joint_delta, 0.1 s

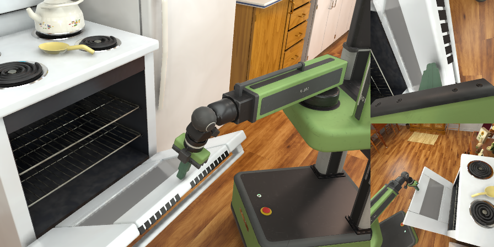R joints -28 35 -18 -85 -16, 595 204 641, 22 -22 -95, -67 68 -31, 0. Torso joints 384. Camera 736 1192 1451, -13 -84 -52, -99 15 1

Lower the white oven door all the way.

R500500501500500503 T494
